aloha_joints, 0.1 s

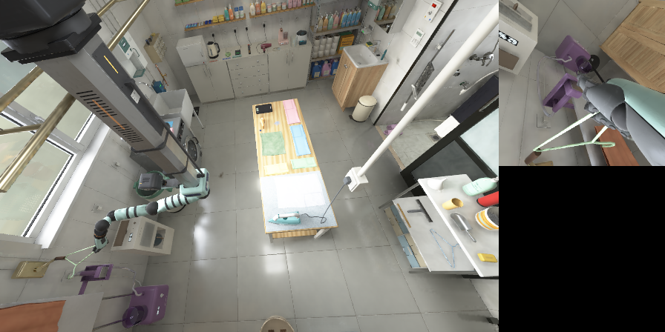R joints -15 85 35 -49 -66 -104, 780 314 1210, 95 21 -21, -29 50 -81, 0, tips 58 98 79, 23 56 72, 5 53 76, -12 52 75, -29 49 70. Torso joints 186. Base. Camera -490 548 2382, 9 -53 -84, -99 6 -14
[-0.260, 1.490, 0.606, -0.853, -1.152, -1.816, 0.00, 0.058, 0.098, 0.079, 0.023, 0.056, 0.072, 0.005, 0.053, 0.076, -0.012, 0.052, 0.075, -0.029, 0.049, 0.070, 0.186, 0.000, 0.000, 0.000]

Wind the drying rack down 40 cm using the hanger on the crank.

[-0.267, 1.450, 0.640, -0.788, -1.133, -1.882, 0.00, 0.058, 0.098, 0.079, 0.023, 0.055, 0.072, 0.005, 0.053, 0.076, -0.012, 0.052, 0.075, -0.029, 0.049, 0.070, 0.186, 0.000, 0.000, 0.001]
